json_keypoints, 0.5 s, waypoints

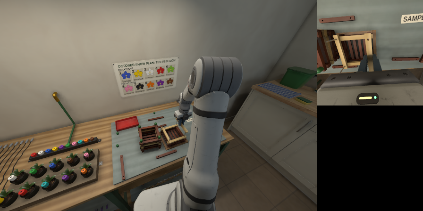R 485 -146 149, 0 0 -100, 15 -99 0, 15. Camera 8 131 726, 77 -17 -62, -22 -98 0
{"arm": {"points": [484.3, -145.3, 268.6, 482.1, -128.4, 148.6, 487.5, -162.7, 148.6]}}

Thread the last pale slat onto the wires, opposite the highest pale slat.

{"arm": {"points": [484.1, -145.0, 227.4, 483.1, -135.3, 107.4, 486.2, -155.1, 107.4]}}
